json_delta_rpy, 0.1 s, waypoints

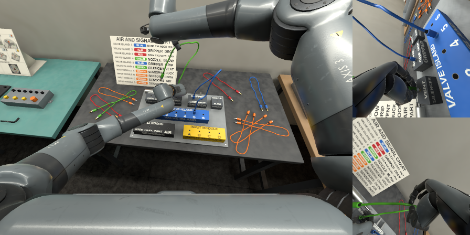R 720 -12 363, 1 -35 -94, 100 -1 1, 0, tips 16 36 107, 24 53 108, 6 45 64, -14 43 56. L 686 -5 85, 53 17 -83, -39 92 -6, 6, tips 16 -36 123, 24 -58 125, 6 -60 125, -13 -53 121. Base. Head 0 57. Camera 120 0 715, 54 0 -84, 0 -100 0

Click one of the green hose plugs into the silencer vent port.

{"right": {"position": {"x": 0.4, "y": -0.7, "z": 0.9}, "rotation": {"roll": 0.1, "pitch": 0.1, "yaw": 0.1}, "thumb": {"thumb_x": 1.9, "thumb_y": 5.9, "thumb_z": -2.8}, "index": {"index_x": 0.0, "index_y": -5.8, "index_z": -3.4}, "middle": {"middle_x": 0.0, "middle_y": 0.0, "middle_z": -0.1}, "ring": {"ring_x": 0.2, "ring_y": -0.5, "ring_z": 0.2}}, "left": {"position": {"x": 0.6, "y": -0.7, "z": 0.9}, "rotation": {"roll": 0.0, "pitch": -0.1, "yaw": 0.0}, "grip": 0.00, "thumb": {"thumb_x": 5.7, "thumb_y": -34.3, "thumb_z": -17.8}, "index": {"index_x": -2.0, "index_y": 23.0, "index_z": -11.0}, "middle": {"middle_x": 0.0, "middle_y": 12.2, "middle_z": -6.2}, "ring": {"ring_x": -0.1, "ring_y": -0.6, "ring_z": 0.1}}, "base": {"forward": -0.1, "left": 0.0, "turn_left": 0.0}}
